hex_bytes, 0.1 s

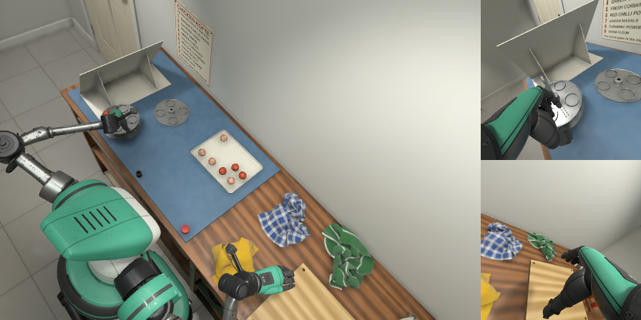R 237 1050 202, 23 97 6, 93 -24 28, 96, tips 15 -12 123, 21 106 124, 4 106 125, -13 107 122, -28 104 102. L -347 1213 867, 27 95 15, 48 0 -87, 34, tips 15 -13 124, 15 -80 125, 7 -44 74, -10 -40 66, -21 -40 60. Base. Camera 1354, 11 85 51, 99 -13 0

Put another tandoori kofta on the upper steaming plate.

8008008008008008000008008008008008008008008008008008008008008008009028948B67C2798909A6E800800800800800800800800800800800800800800800800800800
